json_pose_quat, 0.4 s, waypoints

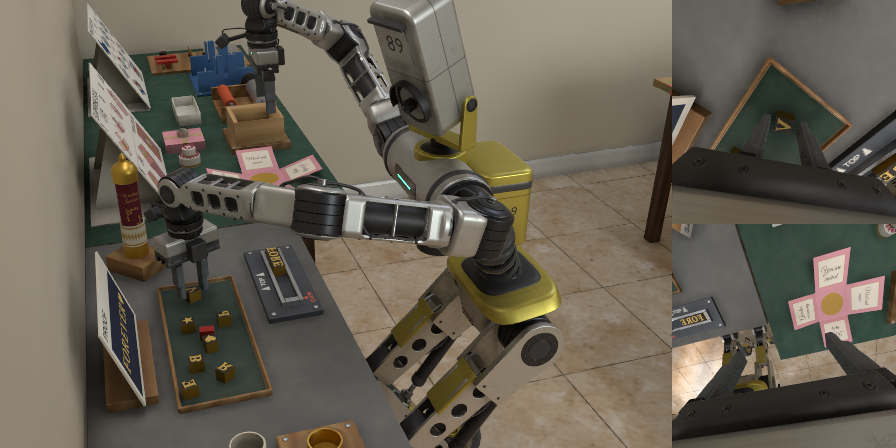R 319 -340 266, 0 0 -100, 0 -100 0, 110. L 541 19 33, 0 0 -100, -90 -44 0, 37. Base. Camera 590 1306 823, -22 -86 -46, -97 26 -2
{"right": {"position": [0.319, -0.340, 0.266], "rotation": [0.000, -1.000, 0.001, 0.001], "gripper": 0.110}, "left": {"position": [0.541, 0.019, 0.033], "rotation": [0.001, 0.848, -0.530, 0.000], "gripper": 0.037}, "base": [0.000, 0.000, 0.000]}

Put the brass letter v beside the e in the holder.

{"right": {"position": [0.319, -0.339, 0.266]}, "left": {"position": [0.542, 0.020, 0.030]}}
